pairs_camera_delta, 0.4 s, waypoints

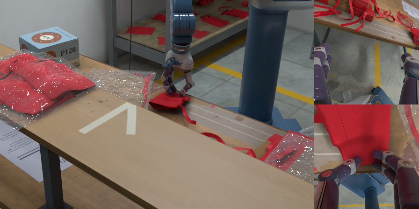R 66 -45 1715, -5 85 52, -82 -33 47, 19, tips 0 -18 146, 12 19 148, -12 18 147. L 580 -97 1581, -67 73 -15, -72 -59 35, 126, tips 0 75 145, 12 -74 147, -12 -74 147. Camera 1598, 2 -87 -49

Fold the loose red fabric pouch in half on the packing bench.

R: position x=-7 y=-13 z=+5 rotation rx=+4.0 ry=-1.7 rz=+4.3 grip=-1 thumb thumb_x=+0 thumb_y=+0 thumb_z=-1 index index_x=+0 index_y=-2 index_z=-1 middle middle_x=+0 middle_y=-1 middle_z=-1 | L: position x=+1 y=-1 z=+0 rotation rx=-0.1 ry=+0.0 rz=+0.1
